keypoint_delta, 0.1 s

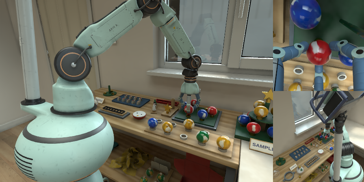R 267 379 798, 1 100 0, 64 -1 -77, 44, tips 0 -29 146, 26 16 146, -26 16 146. Base. Camera 450, -1 32 95, 100 4 0

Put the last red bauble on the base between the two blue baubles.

R500505500510500488490500512t500514495i484490494m516490493 B500500500
